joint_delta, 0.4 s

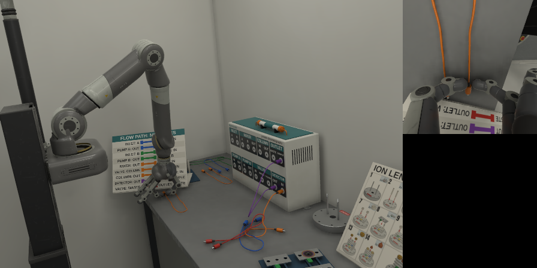R joints 2 52 19 126 -43 8 -127, 419 164 5, -6 18 -98, -100 5 7, 9, tips 0 -17 158, 30 122 159, 0 15 160, -30 125 157. Torso joints 960. Base. Camera 2 -1414 689, 36 90 -25, 91 -40 -11

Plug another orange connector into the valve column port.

R502502502498499504497491t500505500i500502498m500492500r500500500 B500500500
